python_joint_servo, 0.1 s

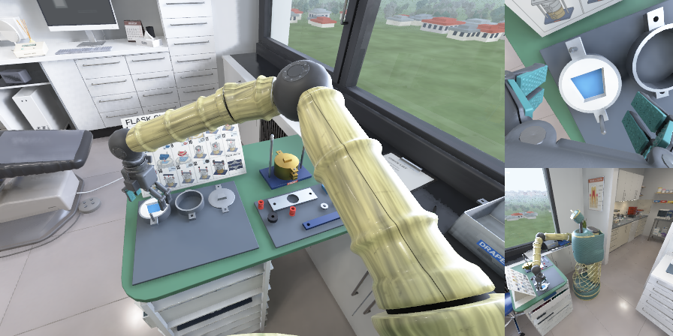R joints 107 -5 65 83 -69 -67 -77, 684 288 72, 1 0 -100, -40 -92 0, 112. Torso joints 543. Base. Head -5 40. Camera 135 -8 656, 76 -7 -64, -9 -100 0
arm.servo_j([1.864, -0.082, 1.129, 1.449, -1.200, -1.163, -1.346])
arm.gripper.move(0.112)
torso.move(0.543)
base.move(0.000, 0.000, 0.000)
head.move(-0.091, 0.700)

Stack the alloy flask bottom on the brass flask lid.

arm.servo_j([1.853, -0.086, 1.114, 1.451, -1.207, -1.145, -1.342])
head.move(-0.093, 0.700)
